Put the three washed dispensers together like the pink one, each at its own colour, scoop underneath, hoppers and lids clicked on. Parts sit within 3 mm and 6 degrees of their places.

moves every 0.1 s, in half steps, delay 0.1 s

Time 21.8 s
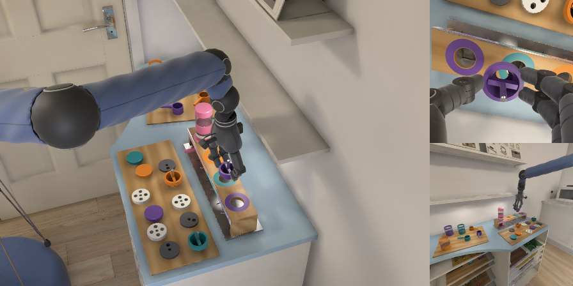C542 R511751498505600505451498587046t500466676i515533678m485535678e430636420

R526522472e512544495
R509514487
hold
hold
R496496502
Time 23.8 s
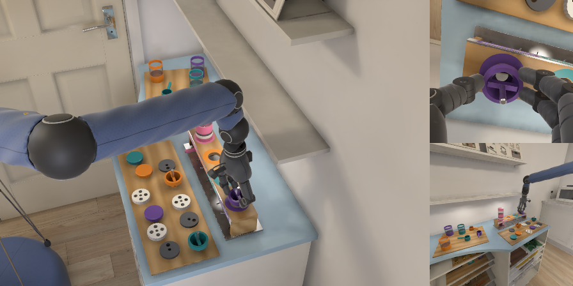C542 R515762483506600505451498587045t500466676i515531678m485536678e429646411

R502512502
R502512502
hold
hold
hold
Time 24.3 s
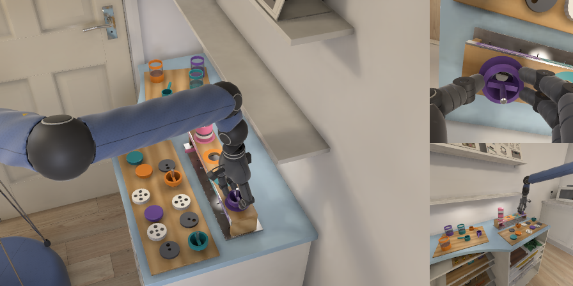C542 R515763482506600506451498587045t500466676i515532678m485536678e429647411

hold
hold
R502496504t500514496i500490497m500488497
R502498504t500501500i500499500m500499500
R502496504t500498500i500501500m500501500
R500492504500500500500t500497500i500502500m500502500
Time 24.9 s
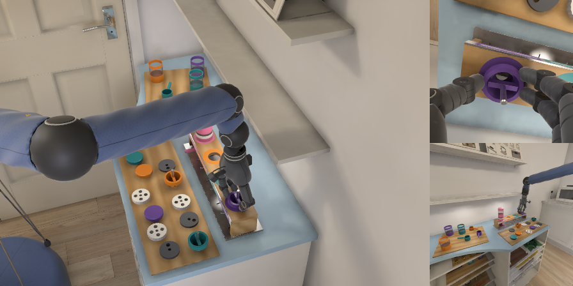C542 R515765482505600505451498587047t500466676i515533677m485537678e429648411

R496472500t500497500i500503500m500503500
R486452497500496500500t500493500i500509500m500508500e489480491
R452458480500488498500t500486500i500516500m500513500e470484458
R420478460500480498500i500513500m500509499e456502431
R413502439500474500500m500505499e447518416
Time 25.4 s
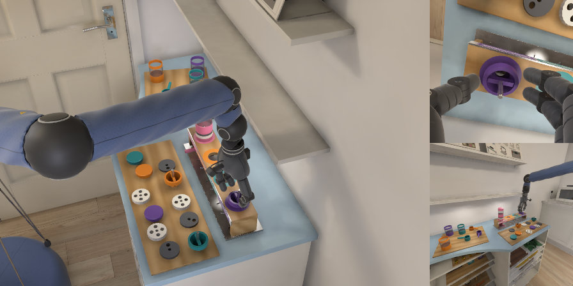C542 R512758481505600505448498585064t500457676i515542678m485545678e426644407

R420514428500470500500m500501500
R426522426500470502500
R432522427498474502500
R447516442498482502500
R463510461500488500500
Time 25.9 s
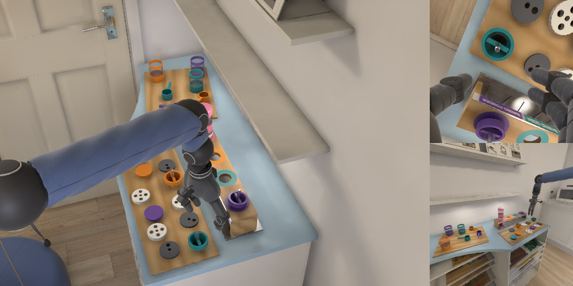C542 R491762463505600507428499569078t500449676i515550678m485550678e410652384

R480504482
hold
R498496500498500502500
hold
R498500500t500505500i500496500m500496500e504494506
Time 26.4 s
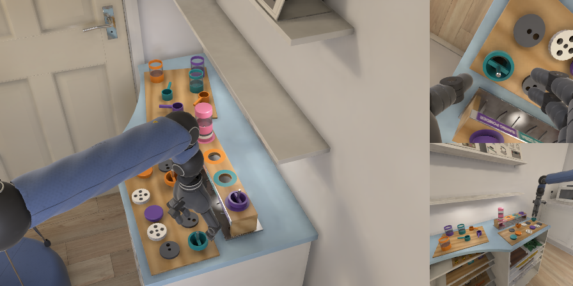C542 R486764457504600507424499565078t500449676i515550678m485550678e405655379

R498520498i500495500m500495500
R498540496500502500500t500505501m500495500e508522503
R498550494t500505500i500495500m500495500e508534501
R499546494498502500500t500505500i500495500m500495500e506528499
R498532496t500505500i500495500m500495500
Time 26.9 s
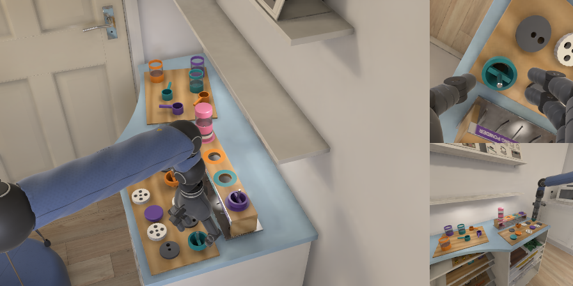C542 R486771456503600506425498566068t500455677i515545678m485545678e407658379

R496518500t500505500i500495500m500495500
R496506502t500505500i500495500m500495500
Rt500505500i500495500m500495500
Rt500505500i500495500m500495500
Rt500499500i500495500m500499500
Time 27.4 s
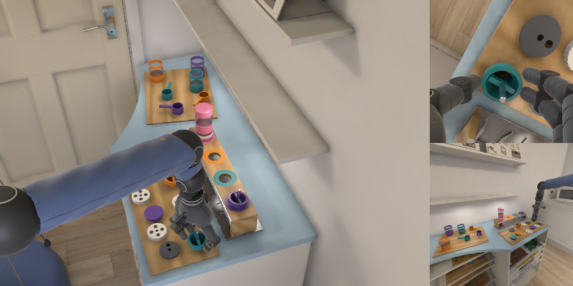C542 R486777456503600505425499566053t500462676i515537678m485538678e407660380

R498496500t500499500i500495500
Rt500506499i500497500m500495499
Rt500518496i500491498m500487497
Rt500528491i500483495m500480494
Rt500529490i500480494m500477494
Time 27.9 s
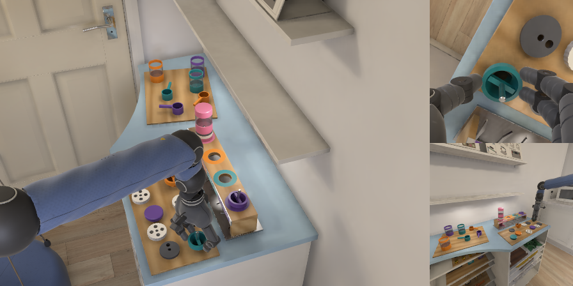C542 R486777455503600505425499566049t500464676i515534678m485536678e407660380

R498494502t500528490i500478493m500476493
R498482502i500479494
R499466508
R503454532
R505448560
